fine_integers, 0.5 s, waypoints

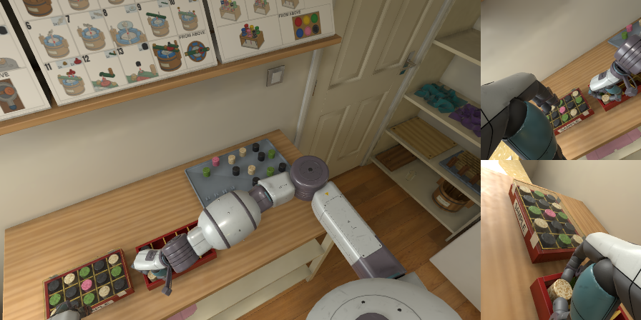R 634 312 37, 3 3 -100, 70 71 4, 15, tips 24 33 133, 26 82 136, 8 55 81. L 425 450 331, 0 -1 -100, -100 -1 0, 119, tips 21 14 152, 30 -130 154, 6 -130 154. Base. Camera 199 222 1024, 58 -32 -75, -47 -88 1
63426,31167,3657,11911,28888,634,1522,2430,3280,13270,2597,8178,13564,845,5507,8069,42506,45011,33111,22238,-22067,179,11900,2146,1367,15190,2992,-12963,15359,583,-13014,15448,0,0,0

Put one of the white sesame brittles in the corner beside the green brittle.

63446,31156,3682,11978,28841,488,1670,2431,3175,13284,2585,8278,13560,845,5508,8058,42457,45107,33039,22217,-22202,-6,11900,2146,1367,15190,2992,-12962,15359,583,-13013,15448,-12,39,-2
